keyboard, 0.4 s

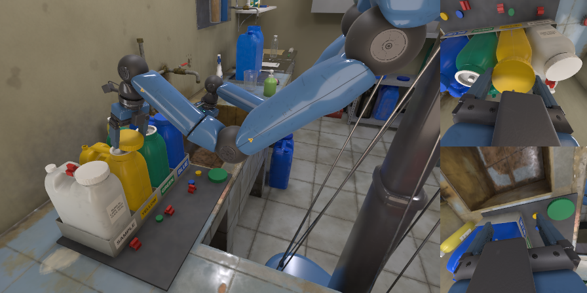R -92 525 979, -28 96 9, 82 29 -49, 94. L -286 377 651, -28 96 9, -61 -11 -79, 85. Base. Camera 1039, -1 53 85, 100 1 0

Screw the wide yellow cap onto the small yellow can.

L> a8 r3 s4 l1 x9
